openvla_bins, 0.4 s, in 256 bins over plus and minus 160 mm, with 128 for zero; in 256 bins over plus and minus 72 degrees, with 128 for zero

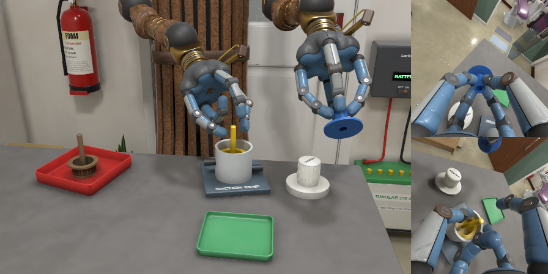R 55 -19 897, 41 79 -46, -88 20 -44, 34, tips 0 -30 179, 59 0 179, 0 24 178, 26 0 114. L 251 -53 782, 3 85 -52, -24 -50 -83, 18, tips 0 19 179, 19 0 179, 0 -19 179, -19 1 178. Camera 470, -1 -92 -40

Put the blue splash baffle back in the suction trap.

126 123 129 128 128 128 51 128 128 128 128 128 128 128 131 128 128 128 128 123 127 130 131 129 127 4 128 128 128 128 128 128 128 128 128 128 128 128
